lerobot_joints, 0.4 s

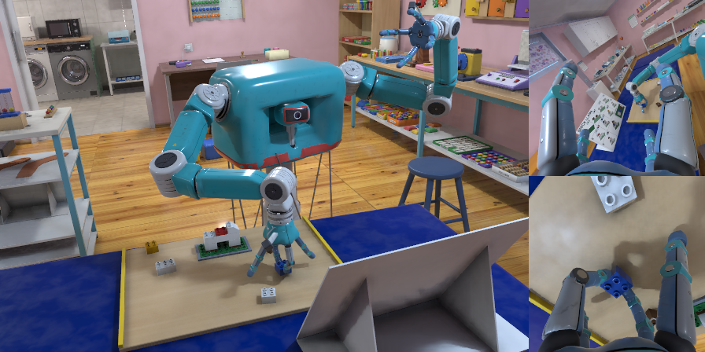R joints 52 52 -47 90 -110 93 48, 502 -306 38, -1 1 -100, -99 12 1, 25, tips 0 -19 122, 86 0 117, 0 19 122, -81 0 120. L joints 53 54 10 117 -62 67 -87, 391 187 517, 19 -98 -7, -96 -20 21, 126, tips 0 73 123, 73 0 123, 0 -73 123, -73 0 123. Torso joints 355. Base. Camera 1319 -800 658, -81 45 -37, 51 86 -6
{"right_j1.pos": 52.3, "right_j2.pos": 52.1, "right_j3.pos": -46.9, "right_j4.pos": 90.0, "right_j5.pos": -109.8, "right_j6.pos": 92.6, "right_j7.pos": 48.1, "right_grip.pos": 20, "right_thumb_x.pos": 0.0, "right_thumb_y.pos": -19.2, "right_thumb_z.pos": 122.1, "right_index_x.pos": 85.5, "right_index_y.pos": 0.0, "right_index_z.pos": 117.2, "right_middle_x.pos": 0.0, "right_middle_y.pos": 19.0, "right_middle_z.pos": 122.4, "right_ring_x.pos": -81.5, "right_ring_y.pos": 0.0, "right_ring_z.pos": 119.7, "left_j1.pos": 52.6, "left_j2.pos": 53.9, "left_j3.pos": 10.3, "left_j4.pos": 116.6, "left_j5.pos": -62.5, "left_j6.pos": 66.8, "left_j7.pos": -87.0, "left_grip.pos": 100, "left_thumb_x.pos": 0.0, "left_thumb_y.pos": 72.7, "left_thumb_z.pos": 123.1, "left_index_x.pos": 72.8, "left_index_y.pos": 0.0, "left_index_z.pos": 123.1, "left_middle_x.pos": 0.0, "left_middle_y.pos": -72.8, "left_middle_z.pos": 123.1, "left_ring_x.pos": -72.8, "left_ring_y.pos": 0.0, "left_ring_z.pos": 123.1, "t1.pos": 355.3, "forward.pos": 0.0, "left.pos": 0.0, "turn_left.pos": 0.0}

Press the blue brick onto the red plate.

{"right_j1.pos": 49.1, "right_j2.pos": 60.3, "right_j3.pos": -42.7, "right_j4.pos": 103.3, "right_j5.pos": -105.1, "right_j6.pos": 95.9, "right_j7.pos": 55.1, "right_grip.pos": 8, "right_thumb_x.pos": 0.0, "right_thumb_y.pos": 6.1, "right_thumb_z.pos": 105.7, "right_index_x.pos": 85.1, "right_index_y.pos": 0.0, "right_index_z.pos": 117.6, "right_middle_x.pos": 0.0, "right_middle_y.pos": -16.3, "right_middle_z.pos": 96.8, "right_ring_x.pos": -85.8, "right_ring_y.pos": 0.0, "right_ring_z.pos": 116.6, "left_j1.pos": 52.6, "left_j2.pos": 53.9, "left_j3.pos": 10.3, "left_j4.pos": 116.6, "left_j5.pos": -62.5, "left_j6.pos": 66.8, "left_j7.pos": -86.9, "left_grip.pos": 100, "left_thumb_x.pos": 0.0, "left_thumb_y.pos": 72.7, "left_thumb_z.pos": 123.1, "left_index_x.pos": 72.8, "left_index_y.pos": 0.0, "left_index_z.pos": 123.1, "left_middle_x.pos": 0.0, "left_middle_y.pos": -72.8, "left_middle_z.pos": 123.1, "left_ring_x.pos": -72.8, "left_ring_y.pos": 0.0, "left_ring_z.pos": 123.1, "t1.pos": 355.3, "forward.pos": 0.0, "left.pos": 0.0, "turn_left.pos": 0.0}
